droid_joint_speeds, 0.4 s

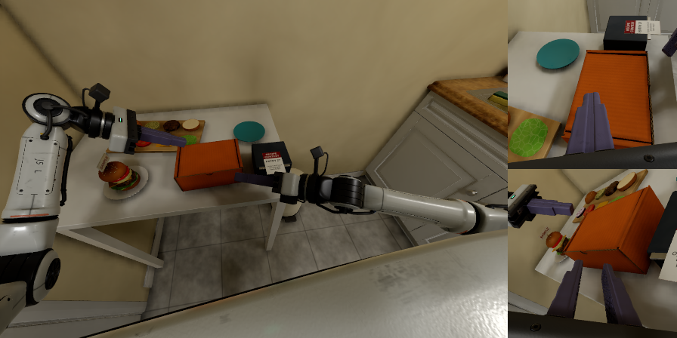R joints 21 60 -54 132 -154 18 80, 423 -49 959, 56 77 -31, 32 -55 -77, 28. L joints 43 24 -15 83 -103 91 -51, 570 114 998, 18 -77 -62, -97 -22 0, 0. Torso joints 391. Base. Head -13 52. Camera 144 -17 1353, 61 -14 -78, -22 -97 0

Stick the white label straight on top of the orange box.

[-1.13, 0.04, 0.88, -0.03, 0.39, -0.51, -0.11, 0.78, 0.00, 0.00, 0.00, 0.00, 0.00, 0.00, 0.00, 1.00, 0.001, 0.000, 0.000, 0.000, 0.00, 0.00]
